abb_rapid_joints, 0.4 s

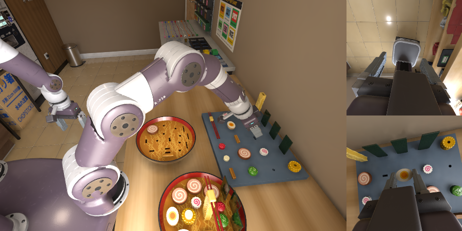R joints 51 36 24 75 -51 20 71, 378 -680 80, 12 -57 -81, -98 -20 0, 44. L joints -21 10 22 120 0 29 21, 341 77 78, 0 0 -100, 0 -100 0, 94. Torso joints 625. Base. Camera -128 -409 594, 74 9 -67, 9 -100 -3
T_ROB_R: MoveAbsJ [51.3,35.7,23.6,75.1,-50.6,20.0,71.3], vmax, fine, tool0;
T_ROB_R: g_MoveTo 44.3;
T_ROB_L: MoveAbsJ [-21.4,9.9,21.6,119.6,0.1,29.0,21.2], vmax, fine, tool0;
T_ROB_L: g_MoveTo 94.0;
Set_torso [624.7];
Set_base [0.0,0.0,0.0];

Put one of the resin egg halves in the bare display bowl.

T_ROB_R: MoveAbsJ [45.6,15.7,33.1,88.2,-57.5,21.9,83.2], vmax, fine, tool0;
T_ROB_R: g_MoveTo 34.4;
